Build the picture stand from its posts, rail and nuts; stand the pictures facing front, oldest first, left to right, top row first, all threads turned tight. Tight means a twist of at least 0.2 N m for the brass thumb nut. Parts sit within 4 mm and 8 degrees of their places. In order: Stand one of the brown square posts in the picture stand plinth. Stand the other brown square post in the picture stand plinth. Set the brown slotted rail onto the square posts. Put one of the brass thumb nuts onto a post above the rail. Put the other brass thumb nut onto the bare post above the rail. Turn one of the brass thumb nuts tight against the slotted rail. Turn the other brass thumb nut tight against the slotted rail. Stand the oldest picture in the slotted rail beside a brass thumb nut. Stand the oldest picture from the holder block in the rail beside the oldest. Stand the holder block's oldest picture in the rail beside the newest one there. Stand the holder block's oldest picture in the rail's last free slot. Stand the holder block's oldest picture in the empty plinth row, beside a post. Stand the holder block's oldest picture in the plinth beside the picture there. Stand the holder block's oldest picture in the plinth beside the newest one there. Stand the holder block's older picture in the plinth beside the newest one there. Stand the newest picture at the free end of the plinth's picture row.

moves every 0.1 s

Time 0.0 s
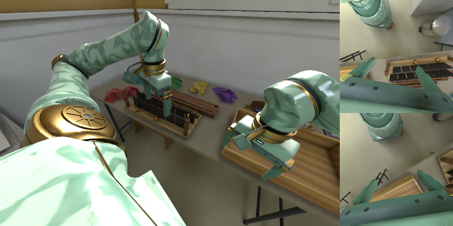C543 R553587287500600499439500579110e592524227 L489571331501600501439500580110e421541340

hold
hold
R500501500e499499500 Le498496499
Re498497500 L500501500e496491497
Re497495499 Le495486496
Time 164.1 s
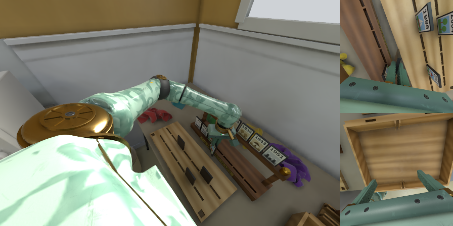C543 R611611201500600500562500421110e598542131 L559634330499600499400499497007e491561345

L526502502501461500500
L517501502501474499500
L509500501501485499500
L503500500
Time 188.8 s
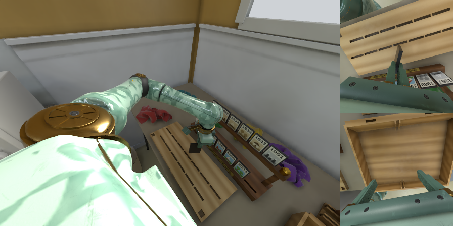C543 R611611201500600500562500421110e598542131 L538630325500600501489499599007e472561350

L529496479500450499500
L529496479500449499500
L529496479500449500500
L529496479500450500500
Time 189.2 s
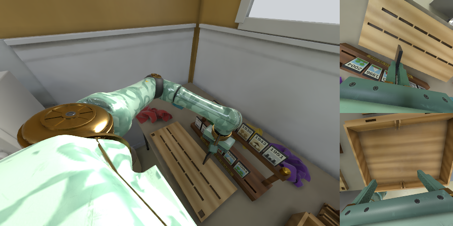C543 R611612201500600500562500421110e598543131 L551629317500600500426500567007e486560347

L529496479500450500500
L529496479500450500500
L529496479500450500500
L529497479500452500500
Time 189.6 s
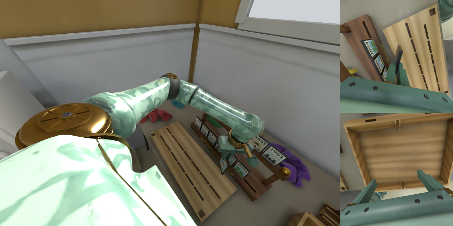C543 R611612201500600500562500421110e598542131 L563627308500600500400500501007e501557341

L528500479500462500500e532490482
L527504477500472500500e540465476
L530508478500481499500e545458468
L536511479501490499500e539482464
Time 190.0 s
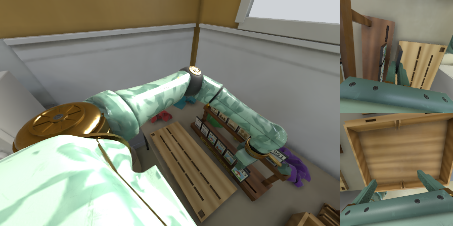C543 R611611201500600500562500421110e598542131 L575629298500600500409499458007e517546331

L534515478e530508466
L528515480500500499500
L519510486
L510505492
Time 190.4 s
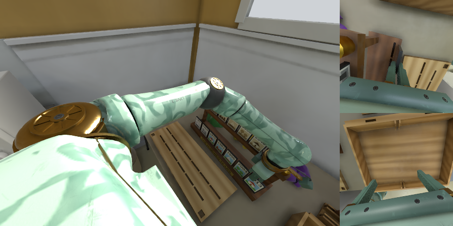C543 R611611201500600500562500421110e598542131 L586634291500600500411500455007e527550318

L503502497
L500501500500500500500
hold
hold
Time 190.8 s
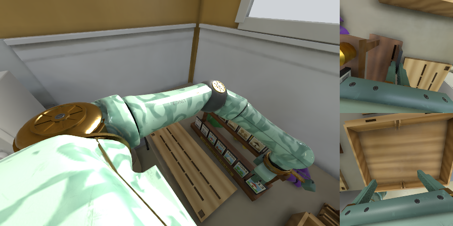C543 R611611201500600500562500421110e598542131 L588635290500600500411500455007e528551317

hold
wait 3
L504500505
L507501509501501499500
L505504506
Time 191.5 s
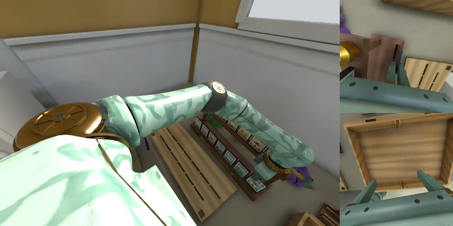C543 R611611201500600500562500421110e598542131 L589635291500600500411500455007e528552317

L502506501
L500509499
L499511500
L499510500
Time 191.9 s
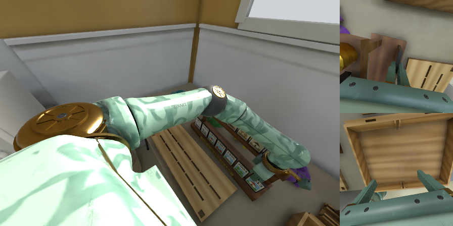C543 R611611201500600500562500421110e598542131 L590639292501600501410501456007e528554316

L500508500
hold
hold
hold
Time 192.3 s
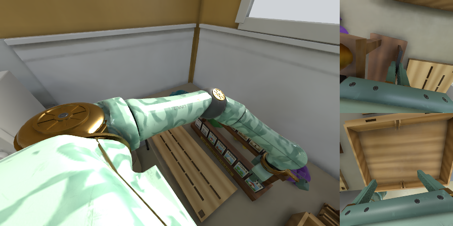C543 R611611201500600500562500421110e598543131 L591641292501600501410501456007e528556316

L499502499500500500519
hold
hold
L500500500
